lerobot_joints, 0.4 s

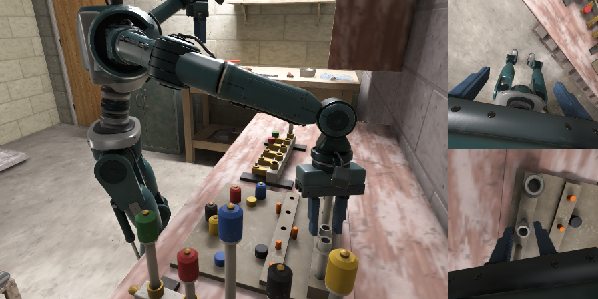R joints 85 75 -105 50 -86 71 -104, 394 -701 97, -2 -14 -99, -98 17 -1, 36. L joints 121 28 -82 115 -55 98 -88, 301 59 389, 0 0 -100, 0 -100 0, 110. Torso joints 482. Base. Camera 96 -1094 458, 23 89 -40, 97 -25 0
{"right_j1.pos": 84.8, "right_j2.pos": 74.9, "right_j3.pos": -105.3, "right_j4.pos": 49.5, "right_j5.pos": -85.6, "right_j6.pos": 71.3, "right_j7.pos": -104.5, "right_grip.pos": 33, "left_j1.pos": 120.7, "left_j2.pos": 27.6, "left_j3.pos": -81.6, "left_j4.pos": 114.6, "left_j5.pos": -55.5, "left_j6.pos": 97.9, "left_j7.pos": -88.4, "left_grip.pos": 100, "t1.pos": 482.2, "forward.pos": 0.0, "left.pos": 0.0, "turn_left.pos": 0.0}

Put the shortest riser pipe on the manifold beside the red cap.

{"right_j1.pos": 84.7, "right_j2.pos": 74.8, "right_j3.pos": -105.2, "right_j4.pos": 49.3, "right_j5.pos": -85.5, "right_j6.pos": 71.2, "right_j7.pos": -104.6, "right_grip.pos": 0, "left_j1.pos": 120.7, "left_j2.pos": 27.6, "left_j3.pos": -81.7, "left_j4.pos": 114.6, "left_j5.pos": -55.5, "left_j6.pos": 97.9, "left_j7.pos": -88.4, "left_grip.pos": 100, "t1.pos": 482.2, "forward.pos": 0.1, "left.pos": 0.0, "turn_left.pos": 0.0}
